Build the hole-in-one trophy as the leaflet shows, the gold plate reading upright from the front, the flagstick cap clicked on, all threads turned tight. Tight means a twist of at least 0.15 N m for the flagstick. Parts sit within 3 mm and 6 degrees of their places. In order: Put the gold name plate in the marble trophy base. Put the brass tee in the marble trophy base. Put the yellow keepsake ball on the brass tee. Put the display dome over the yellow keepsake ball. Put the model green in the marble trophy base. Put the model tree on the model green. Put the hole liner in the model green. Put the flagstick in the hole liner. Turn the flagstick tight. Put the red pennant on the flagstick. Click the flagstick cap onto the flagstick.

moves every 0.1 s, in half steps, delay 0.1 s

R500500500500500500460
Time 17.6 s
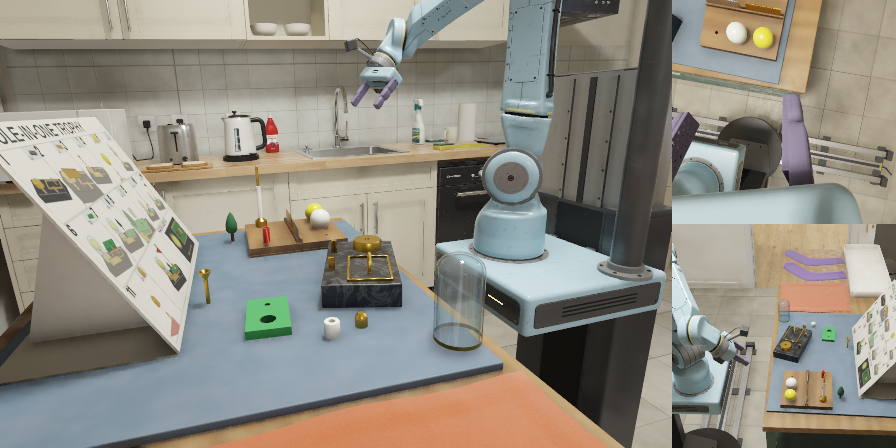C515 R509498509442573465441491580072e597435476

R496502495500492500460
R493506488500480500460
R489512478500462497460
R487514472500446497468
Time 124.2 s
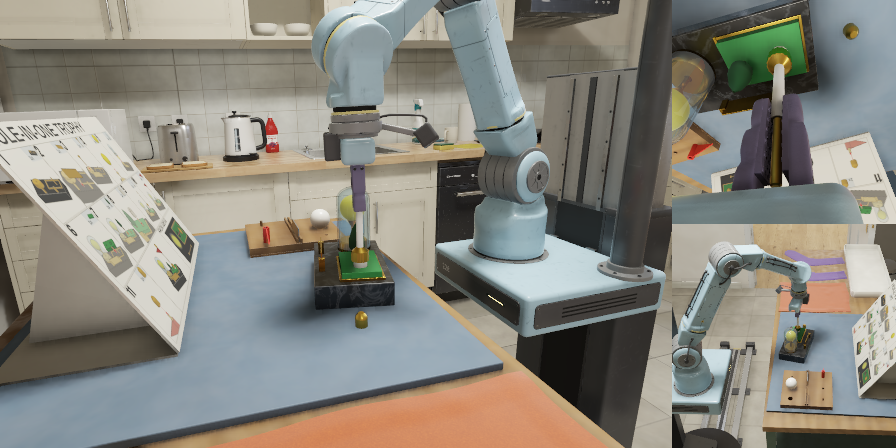C515 R507533390502600499493499400009e553448447

R498496501500566497500
R498496501500564497500
R500496500500566497500
R500496500502566499500
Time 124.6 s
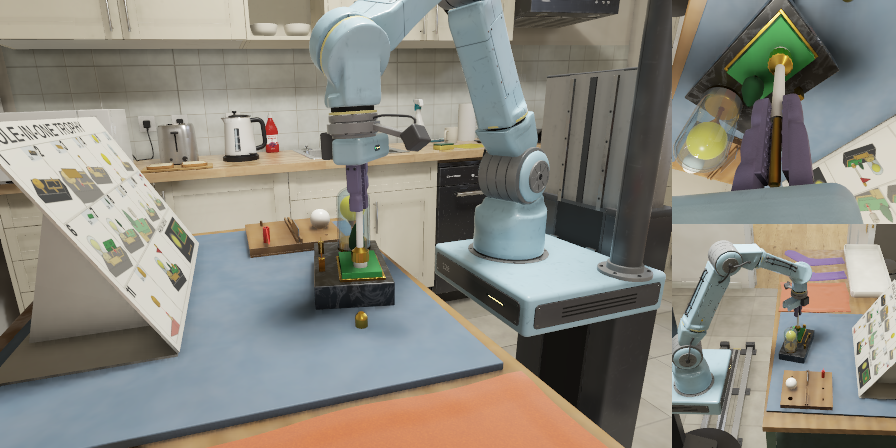C515 R507533390503600498446500416009e555447446

R500498500502566496500
R500498500502566496500
R500498500503566498500
R501496502502566499500
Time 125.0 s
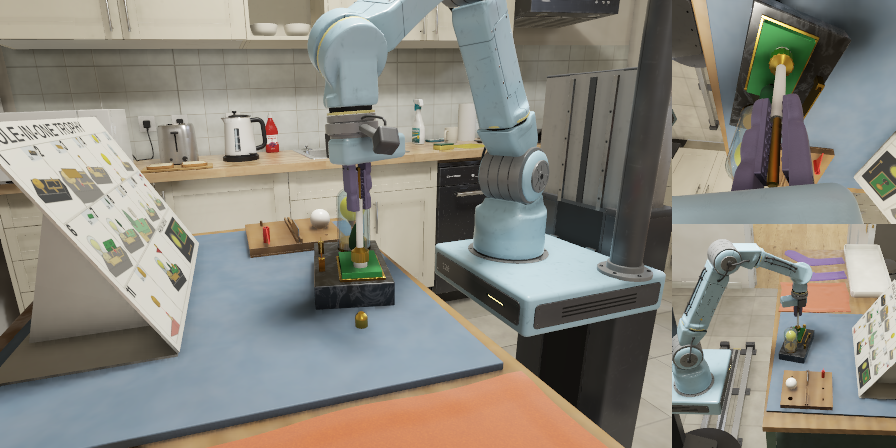C515 R507533390504600497412502452009e556447444

R501498502500566497500
R501498502500566497500
R501498502502566496500
R503498500502566496500
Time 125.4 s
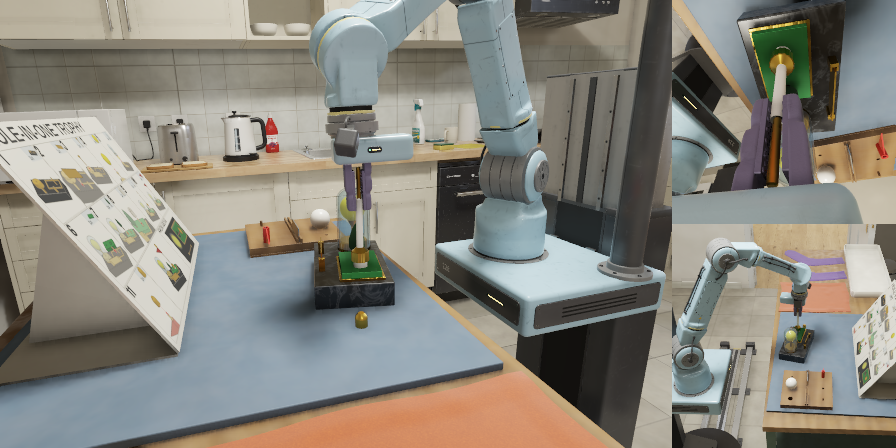C515 R506533391503600496400503500009e559447442

R503496500500566497500
R503496500500566497500
R501496502500564497500
R501496502500564497500
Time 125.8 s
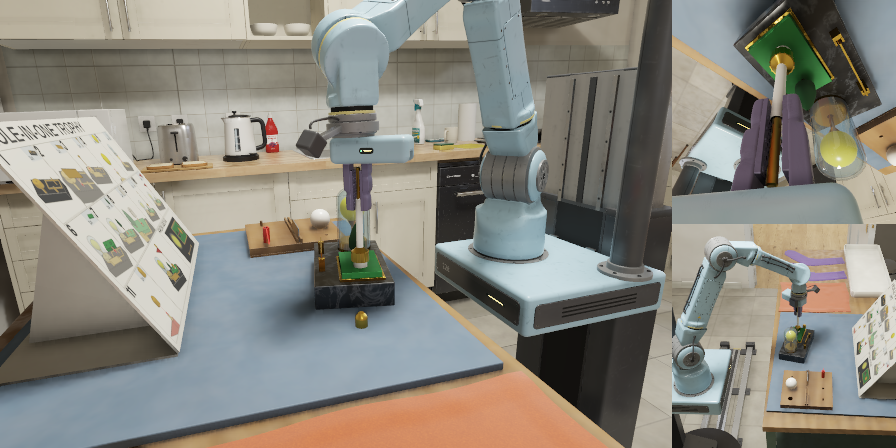C515 R506533391502600496412503548009e561447440

R502496499502560499500
R502496499502552499500
R502496499499532498500
hold
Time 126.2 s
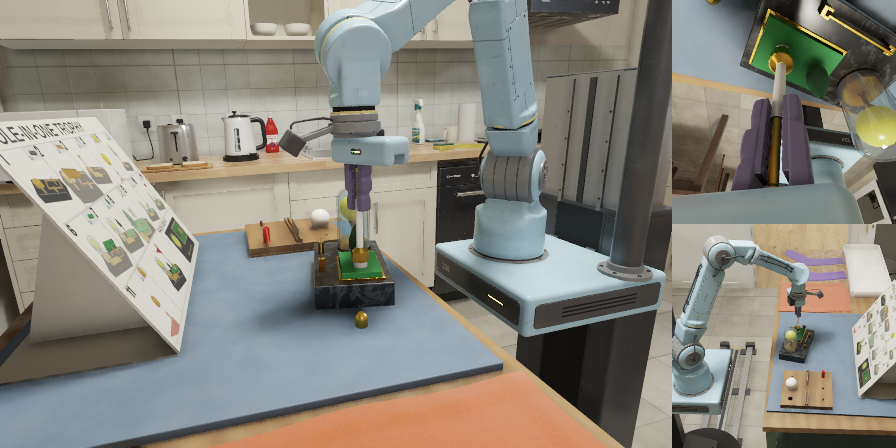C515 R507533392501600497440503580009e563447439

hold
R500496500499500498510
R498498501
hold
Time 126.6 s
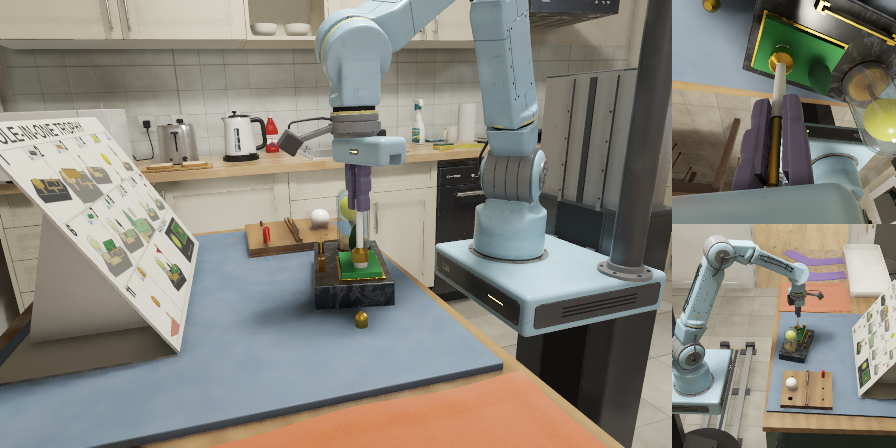C515 R507533392501600497441503581015e563447439

hold
hold
R498498501
R501494504
R511490514
